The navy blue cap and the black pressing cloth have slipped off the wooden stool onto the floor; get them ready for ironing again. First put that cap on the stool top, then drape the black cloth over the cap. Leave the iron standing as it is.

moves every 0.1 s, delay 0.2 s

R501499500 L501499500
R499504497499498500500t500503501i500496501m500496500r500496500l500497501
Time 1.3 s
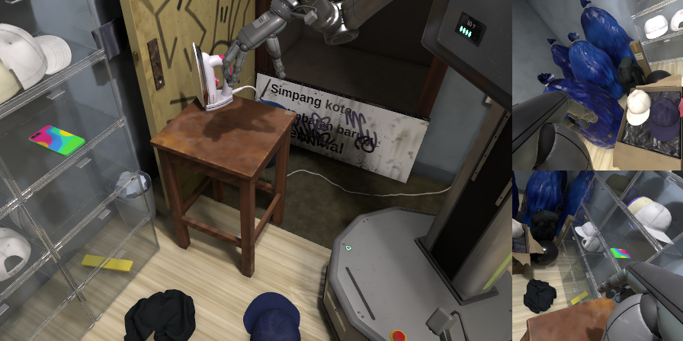C544 R501635477500600500404500472114t518487647i525624648m505625649r485625645l467623622e565628545 L531645272500600500596500529114t518513647i525376648m505375649r485375645l467377622e636623273

R497512490496495500500t500507501i500493501m500493500r500493500l500495503
R494523481494491500500t500510501i500491500m500490500r500490500l500493504
R491533473491487500500t500511500i500490500m500489500r500490500l500494503
R489540466490484500500t500504501i500499500m500499500r500495500
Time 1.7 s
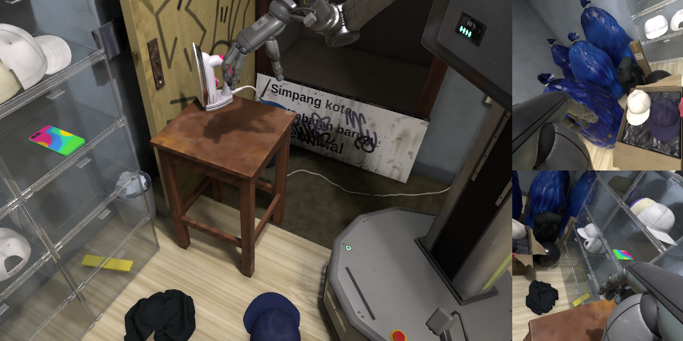C544 R500637476500600498405500469108t518493648i525618650m505619649r485620645l466619624e565629544 L531645272500600500596500529114t518513647i525376648m505375649r485375645l467377622e636623273

R489546462489482499500t500518501i500492501m500495500r500496500l500497501
R490548459489481498500t500501500i500498500m500498500
R491549457489480497500m500496500
R492548456490479497500t500500499i500499500m500497500
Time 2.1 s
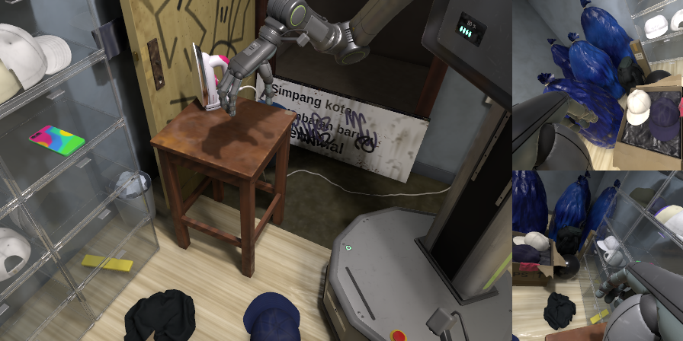C544 R497650464503599488412497452086t518507650i525609650m505612649r485612645l468609629e572638535 L531645272500600500596500529114t518513647i525376648m505375649r485375645l467377622e636623273

R494548455492479497500t501518500i500491501m500494500
R496548454493479497500t500499500i500501500m500499500
R498548453495479496500i500503499m500502500
R499548453496479496500
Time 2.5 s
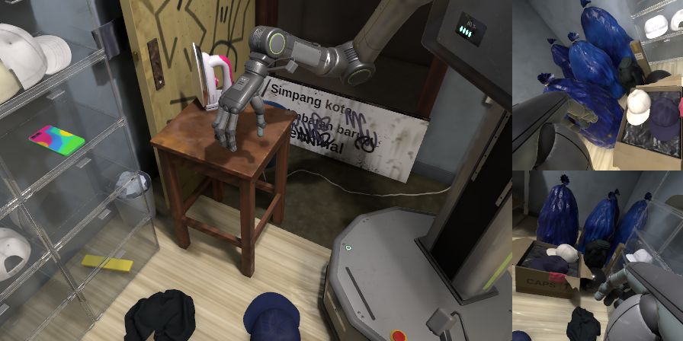C544 R495666449511597480426495433074t518513649i525604650m505607649r485611645l468608629e574647519 L531645272500600500596500529114t518513647i525376648m505375649r485375645l467377622e636623273

R501547452497479495500t500495499
R503546452499479496500
R506545451500479496500
R508545451502479497500
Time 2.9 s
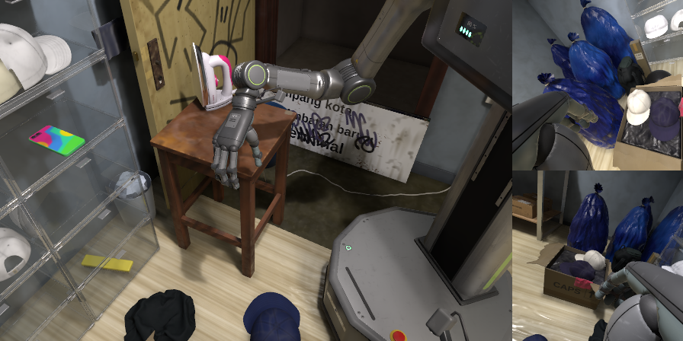C544 R495682434522595480444496418089t518502648i525609649m505609649r485611645l468608629e571652501 L531645272500600500596500529114t518513647i525376648m505375649r485375645l467377622e636623273

R510545451503479498500
R512544451504478499500
R514543451505478499500
R515540453505479500500
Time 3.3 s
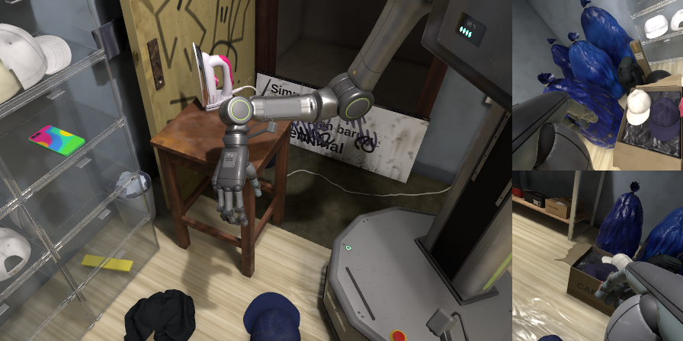C544 R498698418530595488465500406090t518502648i525609649m505610649r485611645l468608629e566652482 L531645272500600500596500529114t518513647i525376648m505375649r485375645l467377622e636623273

R516536457505481501500
R514529465504485502500
R512522473504488502500
R508514483
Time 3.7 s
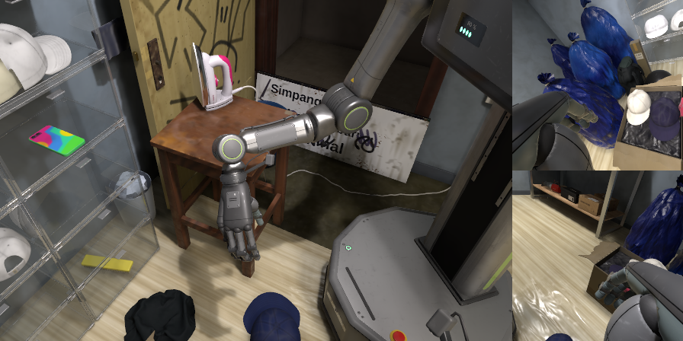C544 R503711403532595501488505401090t518502648i525609649m505610649r485611645l468608629e560649465 L531645272500600500596500529114t518513647i525376648m505375649r485375645l467377622e636623273

R505507492501496501500
R502502497
hold
hold
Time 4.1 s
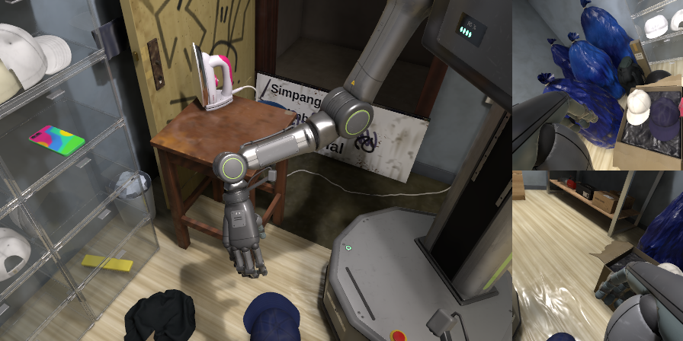C544 R505716397530595507497508400090t518502648i525609649m505610649r485611645l468608629e559647457 L531645272500600500596500529114t518513647i525376648m505375649r485375645l467377622e636623273

hold
hold
hold
R501498502
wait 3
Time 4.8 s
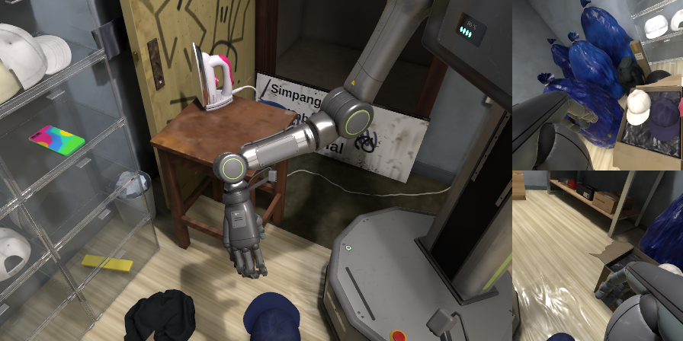C544 R505716397530595507497508400090t518502648i525609649m505610649r485611645l468608629e559647457 L531645272500600500596500529114t518513647i525376648m505375649r485375645l467377622e636623273

hold
R500500501 L500500502
R500504501e498504499 L500503502e498506501
R500509501e498509499 L500508501e498511501
R500515500e499516499 L501514501e499517500
R500520500e499521499 L501520501e499522500
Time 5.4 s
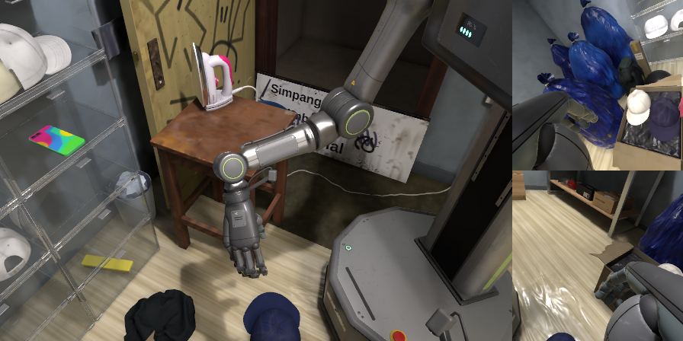C544 R505716398530595507497508400090t518502648i525609649m505610649r485611645l468608629e559647457 L531646272500600500596500529114t518513647i525376648m505375649r485375645l467377622e636623274

R500525500e498525499 L501525501e499527501
R501531501e498527499 L501531501e499531503
R501534501e497527499 L500534501e500533505
R501532501e498527499 L500532501e500532504
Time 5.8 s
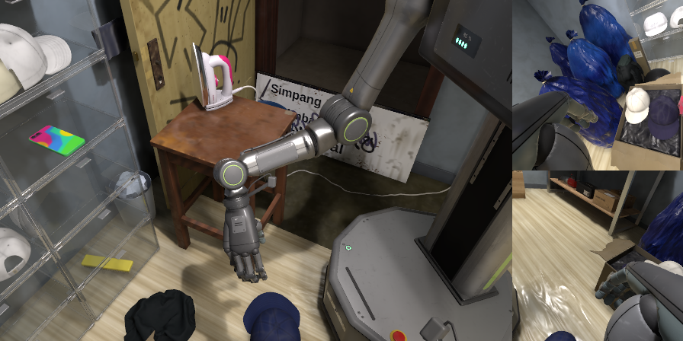C544 R505723397530595507497508400090t518502648i525609649m505610649r485611645l468608629e559654457 L531652272500600500596500529114t518513647i525376648m505375649r485375645l467377622e636629274

R500529501e498527499 L501528501e499530502
R500527501e499527499 L501526501e499528500
R500527501e499527499 L501526501e499528500
R500526500e499527499 L500526501e498528500
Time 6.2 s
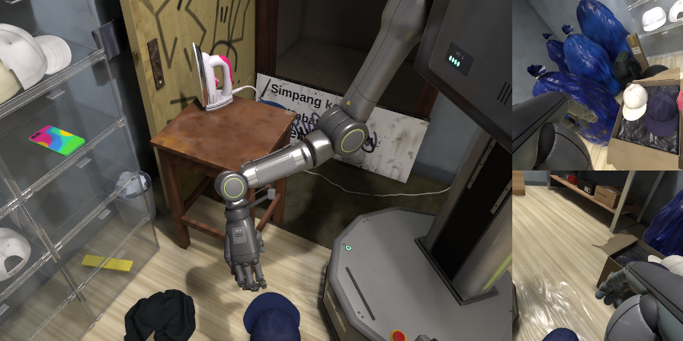C544 R505734398530595507497508400090t518502648i525609649m505610649r485611645l468608629e558663457 L531663272500600500596500529114t518513647i525376648m505375649r485375645l467377622e636640275

R501526500e499527499 L500526501e498528501
R501526500e499527499 L500525501e498528500
R501527501e499527499 L501526501e499528501
R500526501e499527499 L501526500e499528500
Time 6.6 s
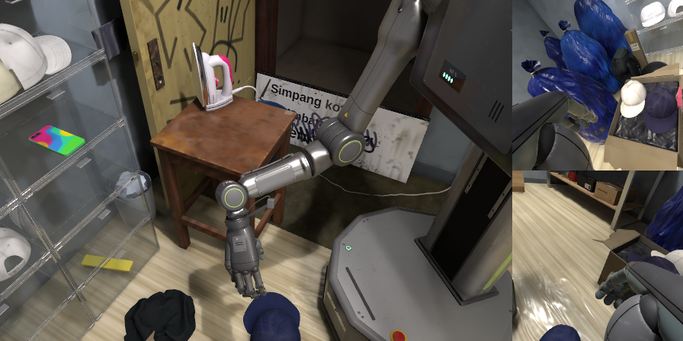C544 R505743398530595507497508400090t518502648i525609649m505610649r485611645l468608629e558672457 L531672273500600500596500529114t518513647i525376648m505375649r485375645l467377622e636649274

R500527501e499527499 L501527500e499528501
R500526500e499527499 L501526500e499528500
R500527500e499527499 L501526501e499528501
R500527500e499527499 L500526501e499529501
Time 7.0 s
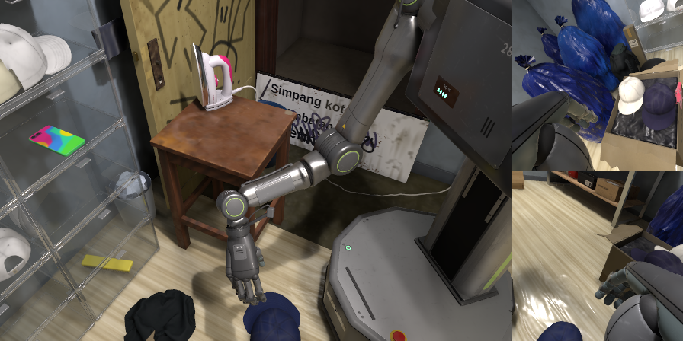C544 R505752398530595507497508400090t518502648i525609649m505610649r485611645l468608629e558681457 L531681272500600500596500529114t518513647i525376648m505375649r485375645l467377622e636658274

R500527501e499527499 L500526501e498529501
R501526501e499527499 L500526501e498529501
R501526501e499527499 L500525501e499528500
R501526501e499527499 L501525501e499528501
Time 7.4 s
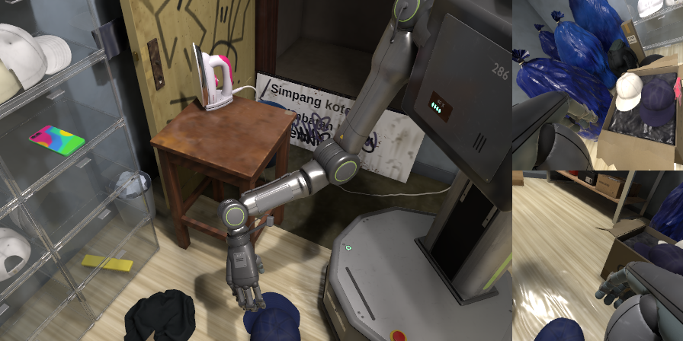C544 R505761397530595507497508400090t518502648i525609649m505610649r485611645l468608629e558690457 L531690272500600500596500529114t518513647i525376648m505375649r485375645l467377622e636667274

R500527500e499527499 L501526501e499528501
R500527500e499527499 L501527501e499529501
R500527500e499527499 L501527501e499529501
R500525500e499527499 L500525501e499528500
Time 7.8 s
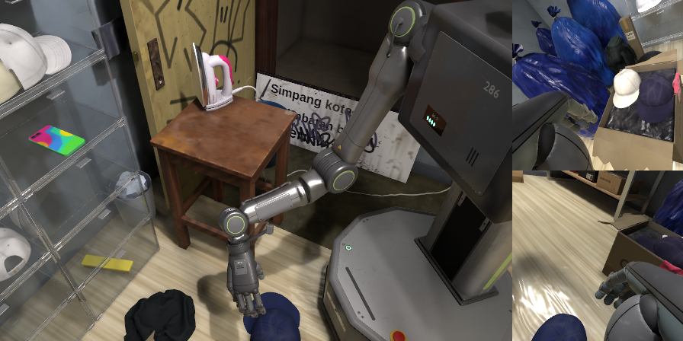C544 R505770398530595507497508400090t518502648i525609649m505610649r485611645l468608629e558699457 L531699272500600500596500529114t518513647i525376648m505375649r485375645l467377622e636676274

R500522501e500528499 L500522501e498526498
R500517501e501525500 L500516500e497521497
R501511501e501517500 L500511500e498515498
hold
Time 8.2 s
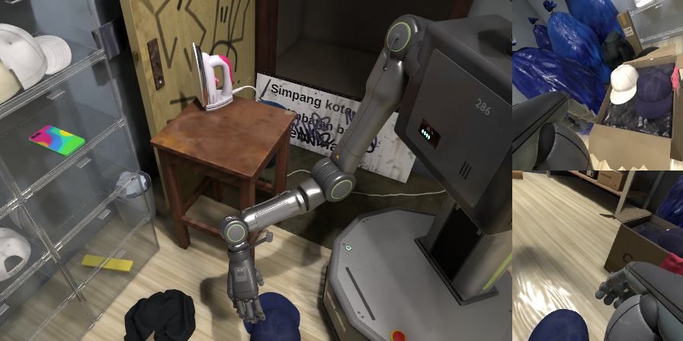C544 R505778398530595507497508400090t518502648i525609649m505610649r485611645l468608629e558708457 L531708273500600500596500529114t518513647i525376648m505375649r485375645l467377622e636685274

R501502500 L501501501
hold
hold
hold
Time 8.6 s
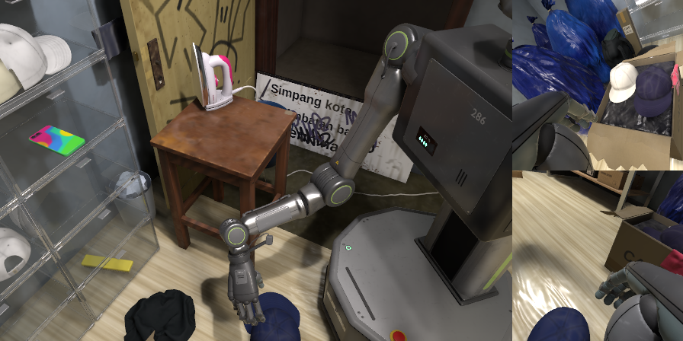C544 R505781398530595507497508400090t518502648i525609649m505610649r485611645l468608629e559713457 L531710272500600500596500529114t518513647i525376648m505375649r485375645l467377622e635688273

R504503501498503502500
R510509501496506503500
R518517501493509506500
R522525501491512508500
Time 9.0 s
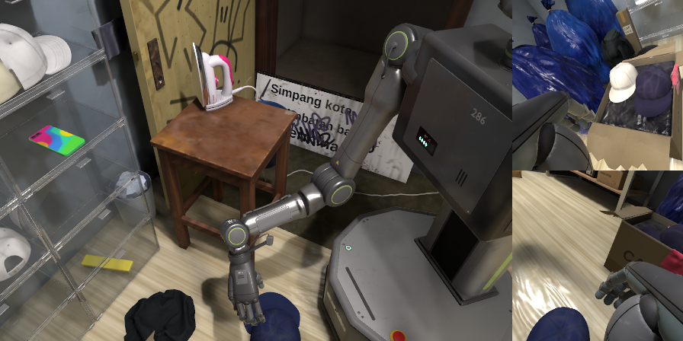C544 R506782398529595505496507400090t518502648i525609649m505610649r485611645l468608629e559713457 L531710272500600500596500529114t518513647i525376648m505375649r485375645l467377622e636688273

R526536501489514509500 L500499501
R527546501489515509500
R524555500491513509500
R519558500493511508500t500502500i500498500m500498500r500498500l500498501
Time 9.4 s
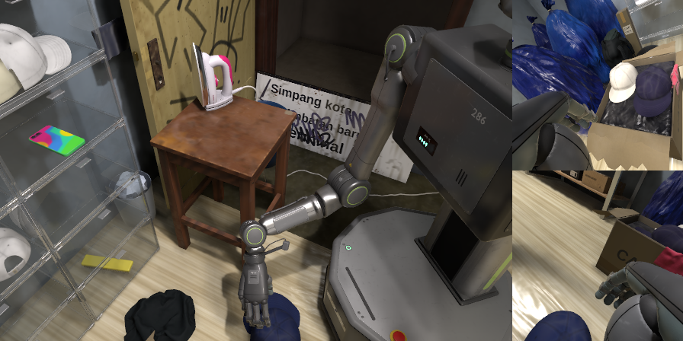C544 R512791397521597492482496402090t518502648i525609649m505610649r485611645l468608629e572718460 L532710272500600500596500529114t518513647i525376648m505375649r485375645l467377622e636688273

R513556501t500505500i500494500m500495500r500495500l500495501
R508550501497505504500t500509500i500491500m500492500r500492500l499492500
R504544501t500511500i500490500m500490500r500490500l499490500
R502539500t500511500i500489500m500489500r500489500l500491499
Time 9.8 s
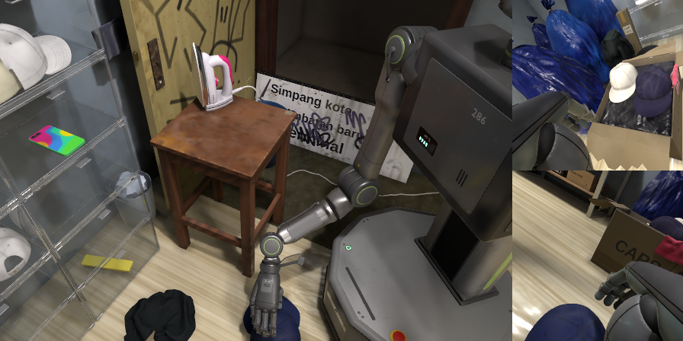C544 R518809397513598483472487405083t518505648i525605649m505606649r485607645l468603630e581720462 L531710272500600500596500529114t518513647i525376648m505375649r485375645l467377622e635688274

R501534501t500511500i500489500m500489500r500489500l500497500
R500527501t500503500i500495500m500495500r500495500l500497500
R500517502t500502500i500496500m500495500r500495500l500499500
R500508501t500498500i500500501m500499500l500498500
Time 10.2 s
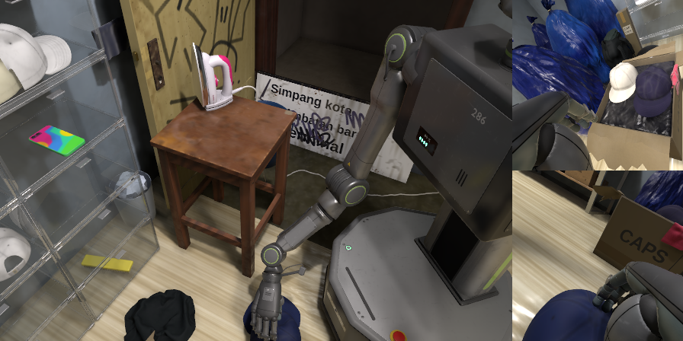C544 R519822396511598482470486406056t518519648i525592649m505593649r485594645l467594630e571717461 L531710273500600500596500529114t518513647i525376648m505375649r485375645l467377622e635688274

Rt501513498i500493499m500496499r500494500l500496500
Rt502528494i500485497m500492498r500494500l500495500
Rt503538489i499478495m500488497r500494500l500494500
Rt503530491i499481496m500488498r500494500l500494500
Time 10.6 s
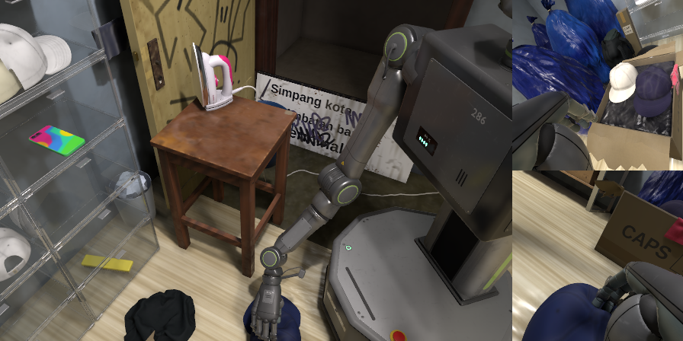C544 R518826397511598482470486406045t518525647i525587649m505589649r485589645l467591630e565715459 L531711273500600500596500529114t518513647i525376648m505375649r485375645l467377622e635688274

R500499500t502519493i500486496m500490498r500492500l500493500
Rt501511497i500489497m500491499r500491500l500491500
Rt501512496i500487497m500493499r500492500l500492500
Ri499486497m500494500r500494500l500493500
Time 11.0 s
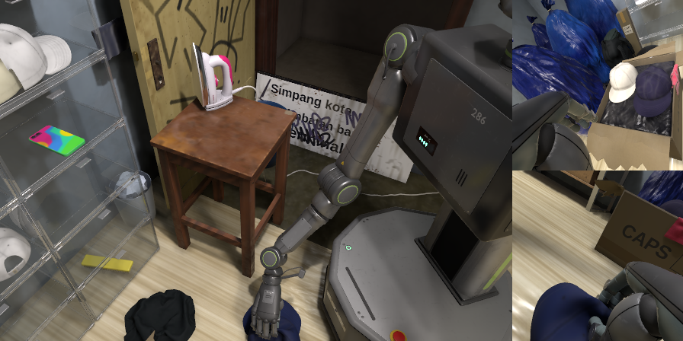C544 R519826397511598482470486406001t521554640i525571646m505575646r485580645l467583630e565715459 L531711273500600500596500529114t518513647i525376648m505375649r485375645l467377622e635688274

Rt501514494i499484495m500494499r500495500l500494500
Rt501516493i499483494m500494499r500495500l500494500
Rt501517493i500482494m500494499r500495500
Rt501518492m500494499l501496500
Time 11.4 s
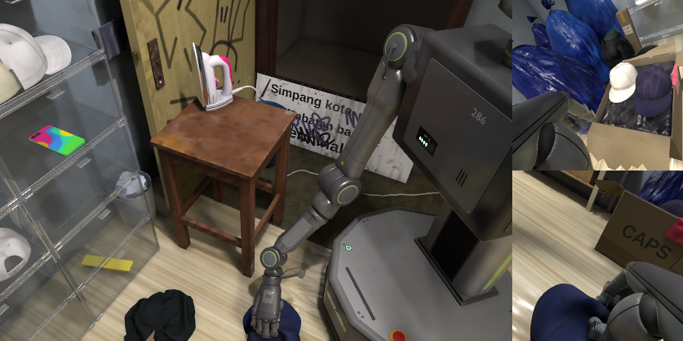C544 R518826397511598482470486406000t520554642i524571648m505569646r485572645l467574630e564715459 L531711272500600500596500529114t518513647i525376648m505375649r485375645l467377622e635688274

Rt501519491i500480493m501493498r500497500l501496500
Rt501520491i499480493m501492498r500497500l500496500
Rt501521490i498479492r500497500l500496500
R500491500i498479492m500492497r500497500
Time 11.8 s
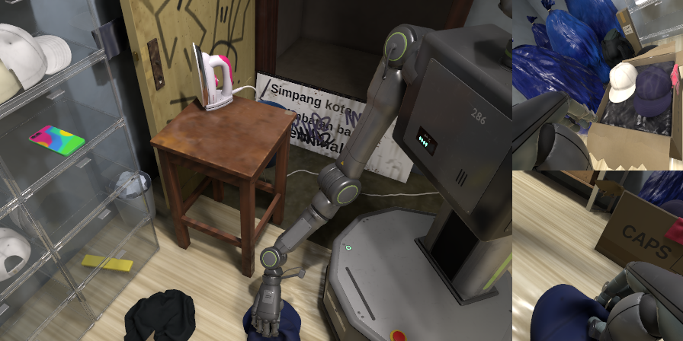C544 R518826397511598482470486406000t521554643i526570649m505567647r485567645l468570630e564715459 L531711272500600500596500529114t518513647i525376648m505375649r485375645l467377622e635688274

R500480499t501522489i499478491m500492496r500497500l500497499
R497465496500498498500t502523489
R493453492501497496500i499478491m500492496l500498500
R488449488503495493500
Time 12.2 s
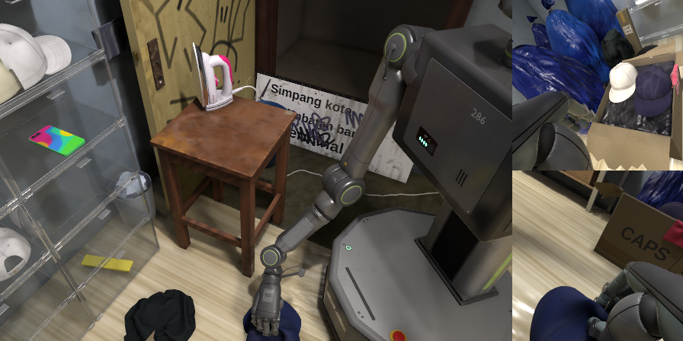C544 R518822396511598482470486406000t521554643i526569649m505566648r485563645l467566630e568716460 L531711273500600500596500529114t518513647i525376648m505375649r485375645l467377622e635688274

R485451484504493491500i497477491m501491497l500498500
R484459483504493491500r500499500
R484468484503493492500t500524488m501491496
R489480489502495494500i495477491m500491496r500498500l500499500
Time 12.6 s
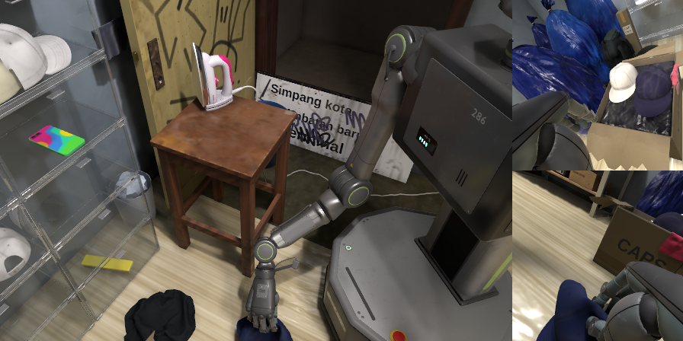C544 R515807393519597486475491404000t523554644i528569650m505566648r485563645l468565630e573718460 L531711272500600500596500529114t518513647i525376648m505375649r485375645l467377622e635688274

Rt500525488l500499500
Ri497476490
Rt502526487i501475490m501491496r500499499l500498500
R500498500500500500500
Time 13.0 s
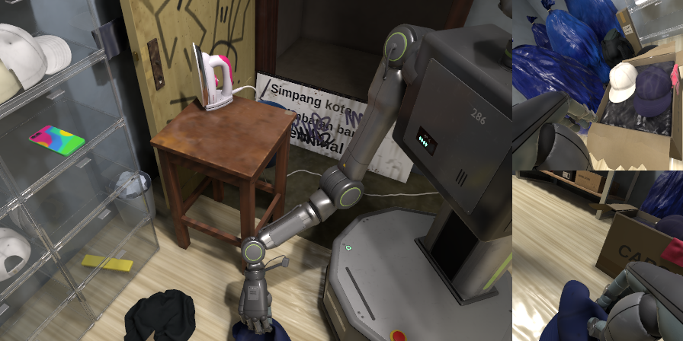C544 R512801389526596490480495402000t520554644i522570650m505565649r485561645l468564630e566715456 L531711273500600500596500529114t518513647i525376648m505375649r485375645l467377622e635688274

Rt501526487m500490495r500498500
Rl500499500
Rm500490495
Rt500527486i496475489
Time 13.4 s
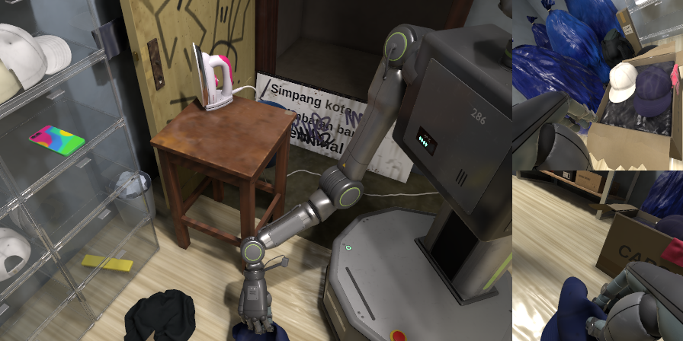C544 R512800389526596490480495402000t522554644i527569650m505565649r485560645l468562630e565715456 L531711273500600500596500529114t518513647i525376648m505375649r485375645l467377622e635688274

Rl499499500
Ri498474489m501490495
hold
hold
